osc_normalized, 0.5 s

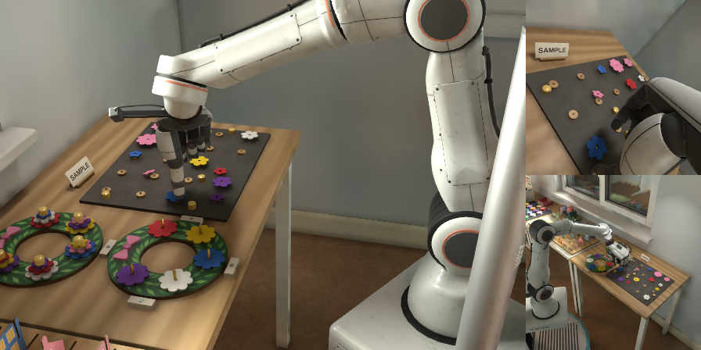R 583 201 64, -1 0 -100, 86 -51 -1, 41, tips 22 24 177, 21 110 178, 9 62 105, -14 57 94, -31 55 85. Base. Camera -297 754 683, 64 -57 -52, -67 -74 -2

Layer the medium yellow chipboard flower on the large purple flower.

[0.423, -0.556, -0.018, 0.006, 0.000, -0.035, 0.40, 0.000, 0.000, 0.000, 0.000, 0.000, 0.000, 0.000, 0.000, 0.000, 0.000, 0.000, 0.000, 0.000, 0.000, 0.000, 0.000, 0.000, 0.000]
